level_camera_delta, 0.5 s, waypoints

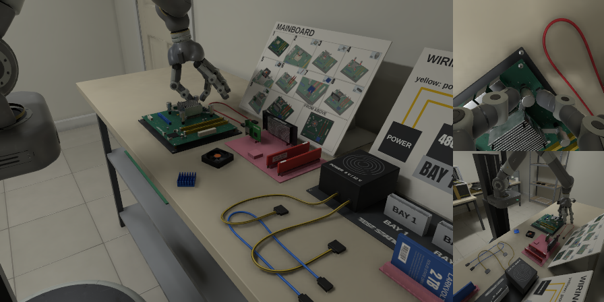R -107 375 1080, 18 98 -2, 98 -18 -11, 19, tips 0 -23 175, 30 99 174, 0 19 178, -30 99 175. Camera 434, -1 47 88, 100 2 0

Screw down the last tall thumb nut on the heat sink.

R500499500500419501495t500502501i500525483m500495499r500526482
